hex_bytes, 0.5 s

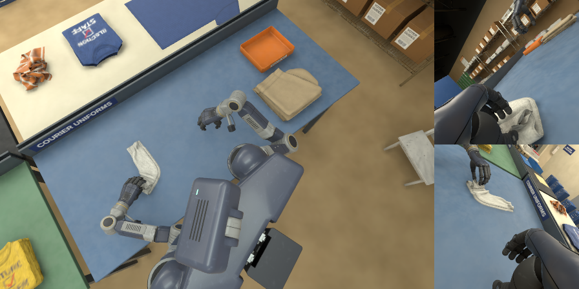R -45 1043 456, 0 100 0, -100 0 -7, 44, tips 15 17 124, 21 76 125, 4 76 125, -13 77 122, -28 79 109. L -389 1178 201, 17 85 51, -30 53 -79, 27, tips 15 -26 124, 21 -69 125, 4 -68 125, -13 -68 122, -28 -70 109. Base. Camera 2016, -1 94 33, 100 1 0

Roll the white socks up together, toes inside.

8037FD7FE8008008008AA8008008008008008008008008008008008008008008008048578027E9816809E118097D380280087C80780085D80180083C8007FE83B801800800800
